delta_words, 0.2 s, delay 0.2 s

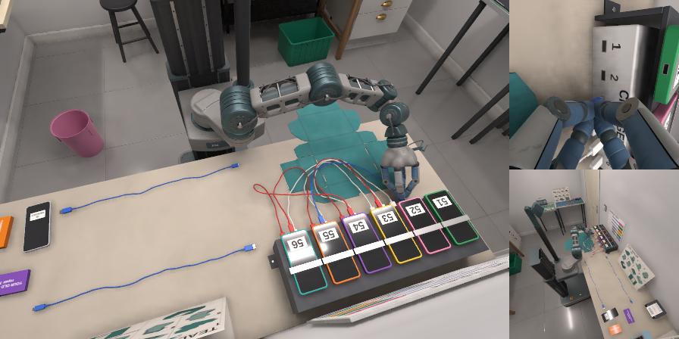R 510 806 387, 21 65 -73, -55 -54 -64, 0, tips 0 -9 158, 9 0 159, 0 9 159, -9 0 159. Base. Camera 1668, 2 86 50, 100 -2 0

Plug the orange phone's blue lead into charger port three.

R right 2 near 7 tipaway 0t500530478i456500462m500456462r544500462 B500500500
